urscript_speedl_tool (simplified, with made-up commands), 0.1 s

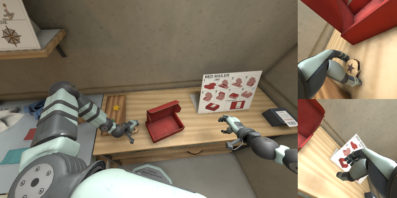R 379 535 227, 1 97 26, 2 -26 97, 40, tips 13 13 105, 18 66 106, 3 66 105, -10 66 102. L -103 733 287, 1 100 0, -49 0 -87, 70, tips 13 2 105, 20 -81 105, 5 -81 106, -8 -34 55. Base. Head 14 53. Camera 1525, 0 80 60, 100 0 0

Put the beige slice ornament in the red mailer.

right: speedl(in_tool([0.000, 0.000, 0.000, 0.00, 0.00, 0.00]), a=5)
right: rq_move(128)
right: set_thumb([0.000, 0.000, 0.000])
right: set_index([0.000, 0.000, 0.000])
right: set_middle([0.000, 0.000, 0.000])
right: set_ring([0.000, 0.000, 0.000])
left: speedl(in_tool([0.000, 0.000, 0.000, 0.00, 0.00, 0.00]), a=5)
left: rq_move(38)
left: set_thumb([0.000, -0.016, 0.000])
left: set_index([-0.001, 0.023, 0.001])
left: set_middle([-0.001, 0.011, -0.002])
left: set_ring([0.000, 0.000, 0.000])
set_base([0.000, 0.000, 0.00])
set_head([0.00, 0.00])
